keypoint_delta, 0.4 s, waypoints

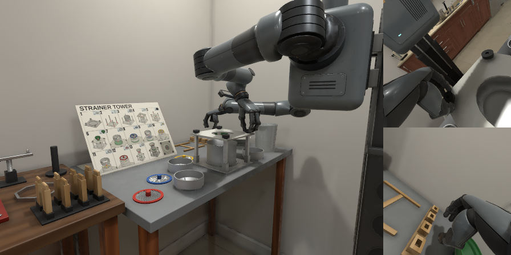R 115 206 1359, -16 97 18, -69 -24 68, 38, tips 16 20 123, 26 74 125, 6 74 125, -13 40 66. L 245 153 954, 0 100 -1, -51 1 86, 24, tips 15 -26 123, 25 -68 125, 6 -66 124, -14 -43 56. Base. Camera 312, 0 15 99, 100 0 0

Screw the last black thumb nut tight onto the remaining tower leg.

R499500500498499502504501496t500500500i500500500m500500500r500500500 L501499499477500495514500500t501506500i500495500m500494500r500500502 B500500500
